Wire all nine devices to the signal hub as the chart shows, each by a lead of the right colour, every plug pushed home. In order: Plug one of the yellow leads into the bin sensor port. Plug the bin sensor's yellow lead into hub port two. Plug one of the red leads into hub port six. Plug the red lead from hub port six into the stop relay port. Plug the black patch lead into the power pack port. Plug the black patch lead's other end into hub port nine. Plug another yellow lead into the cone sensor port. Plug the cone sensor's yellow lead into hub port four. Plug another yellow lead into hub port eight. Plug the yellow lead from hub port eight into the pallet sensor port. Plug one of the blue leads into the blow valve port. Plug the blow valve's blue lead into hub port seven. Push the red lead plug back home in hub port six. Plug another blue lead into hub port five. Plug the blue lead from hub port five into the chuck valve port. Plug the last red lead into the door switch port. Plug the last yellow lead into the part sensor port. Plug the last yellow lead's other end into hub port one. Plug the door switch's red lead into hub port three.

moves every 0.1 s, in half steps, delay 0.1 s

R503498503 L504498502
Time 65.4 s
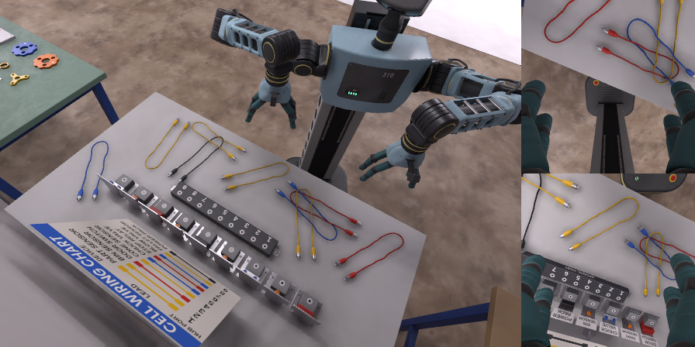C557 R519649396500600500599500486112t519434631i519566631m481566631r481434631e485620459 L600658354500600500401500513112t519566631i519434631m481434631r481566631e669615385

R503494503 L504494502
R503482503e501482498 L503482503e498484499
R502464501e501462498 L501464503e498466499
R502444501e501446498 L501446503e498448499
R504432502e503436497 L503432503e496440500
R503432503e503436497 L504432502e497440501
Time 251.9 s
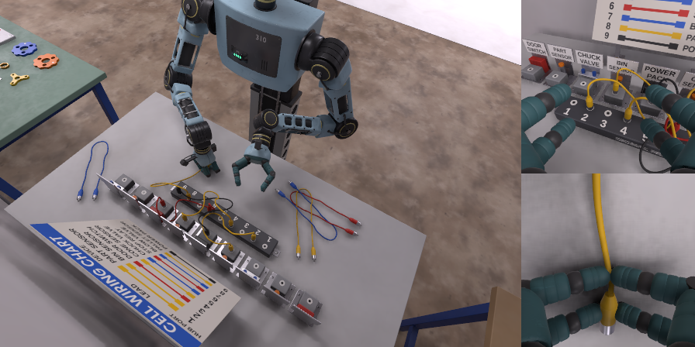C557 R462735405500600500437500578000t519494608i519509607m481512608r481488607e433685475 L506687359481534408402500521064t519540623i519460623m481460624r481540624e588686429

R480440496472464479500
R483446499463454476500
R486450503456450475500
R487454505451450477500
R487456505447452482500r500514489
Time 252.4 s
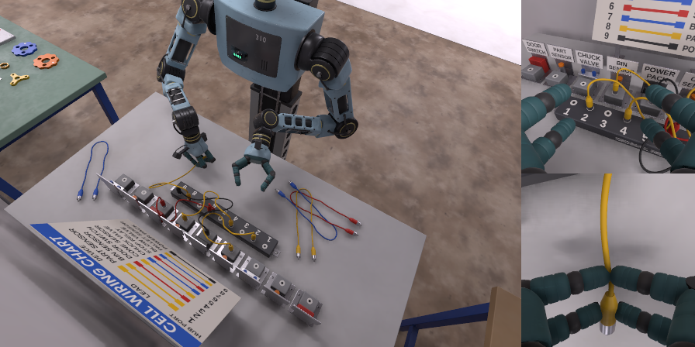C557 R459724403515597483422523559000t519494608i519509607m481512608r481488607e424682484 L506687359480534408402500521064t519540623i519460623m481460624r481540624e588686429

R486458507443456485500
R488458508440458488500
R487460510438462493500e459458591
R487460510434466496500
R485462511435470501500
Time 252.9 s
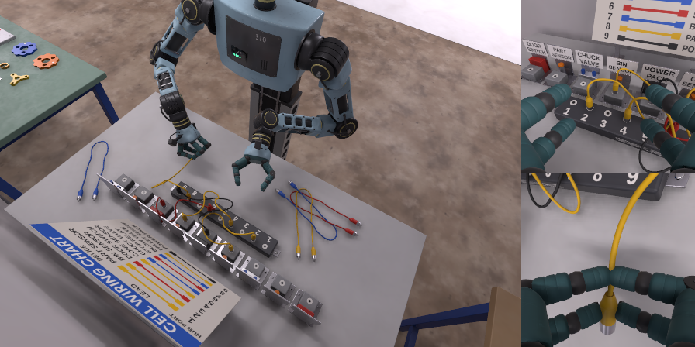C557 R456715404534583455413546519000t519496607i519508607m481512608r481488607e416677501 L506687359480534408402500521064t519540623i519460623m481460624r481540624e588686429

R482462512434474502500
R482464512433480504500
R482466512434486507500
R480468511435492510500
R482470512436496512500i500487490r500515489
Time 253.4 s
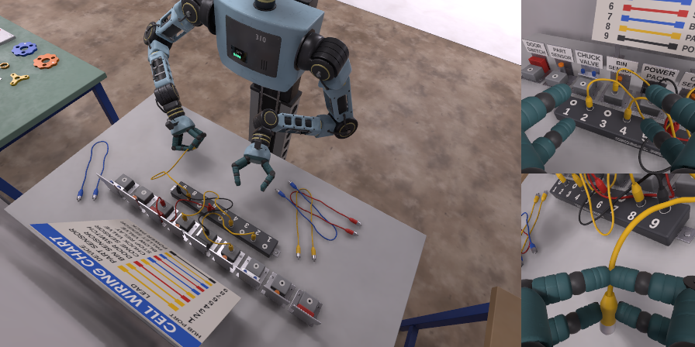C557 R453707405543557430412544483000t519496607i519507607m481512608r481488607e410666517 L506687359480534408402500521064t519540623i519460623m481460624r481540624e588686429

R483474510441500512500e452426506
R477480508446506514500e441418480
R469486506453512515500e450432475
R466484508452516517500t500508494
R467482506448520515500
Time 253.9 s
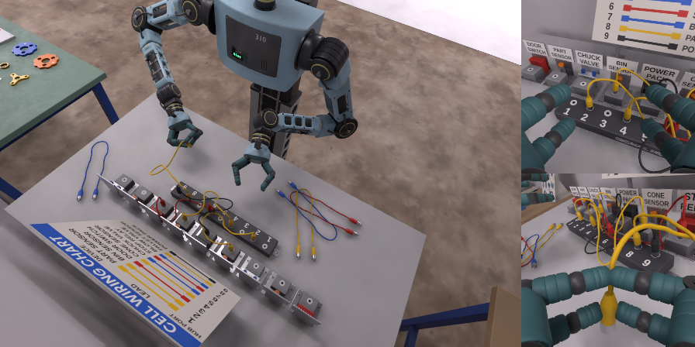C557 R449701406539530413409526468000t519496607i519507607m481513608r481488607e402653518 L506687359481534408402500521064t519540623i519460623m481460624r481540624e588686429

R464486502445528518500
R461492494445536518500
R457510484449548518500
R458526471456556516500
R453540456469564513500
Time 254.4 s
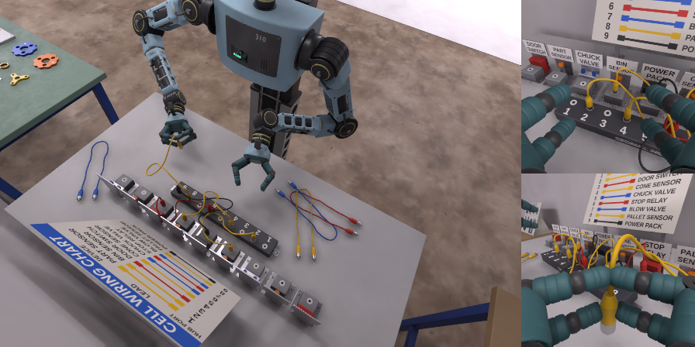C557 R441699405519499402402505481000t519496607i519507607m481513608r481488607e405658518 L506687360481534408402500521064t519540623i519460623m481460624r481540624e588686429

R449544441482570507500
R441544425495572502500e592602448
R433542411506572496500e592592432
R424536398515568491500m500484487
R419532390520562489500
